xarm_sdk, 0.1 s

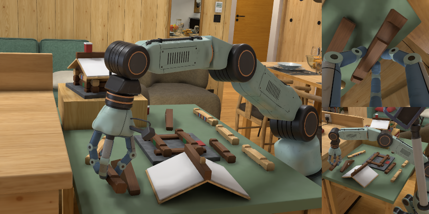R 588 362 60, 15 5 -99, 92 34 16, 24, tips 0 -25 147, 15 10 145, -14 10 145. Base. Camera 581 1200 426, -12 -96 -25, -99 11 6
arm.set_servo_cartesian([588.0, 361.7, 59.6, 170.7, 0.4, 110.4])
arm.set_gripper_position(145)
arm.move_thumb(0.0, -25.4, 146.8)
arm.move_index(15.0, 10.1, 144.7)
arm.move_middle(-13.9, 9.7, 144.9)
base.move(0.0, 0.0, 0.0)

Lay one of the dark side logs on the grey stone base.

arm.set_servo_cartesian([570.0, 328.8, 89.6, 171.9, 1.4, 117.9])
arm.set_gripper_position(56)
arm.move_thumb(0.0, -15.2, 143.1)
arm.move_index(15.0, 4.3, 142.7)
arm.move_middle(-12.8, 1.9, 142.8)
base.move(-0.1, -0.1, 0.0)
